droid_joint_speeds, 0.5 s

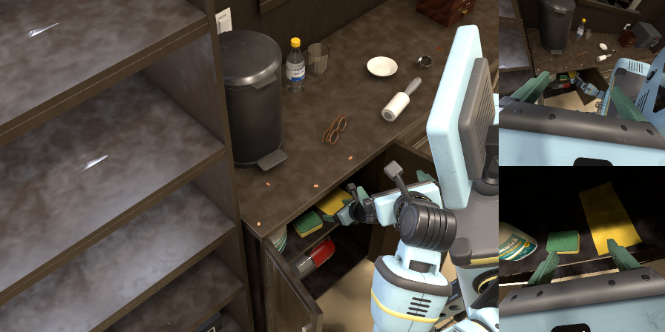R joints -1 1 9 96 -35 -43 -123, 354 -416 122, 51 -52 -69, -70 -71 1, 87. L joints 119 37 -30 116 -62 85 29, 294 86 901, 15 -84 -53, -96 -26 14, 110. Torso joints 469. Camera 458 813 1812, 10 -64 -76, -99 -8 -6

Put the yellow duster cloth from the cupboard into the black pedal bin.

[0.38, 0.23, 0.22, -0.68, 0.10, 0.16, 0.17, 0.25, 0.00, 0.00, 0.00, 0.00, 0.00, 0.00, 0.00, 0.00, -0.001]
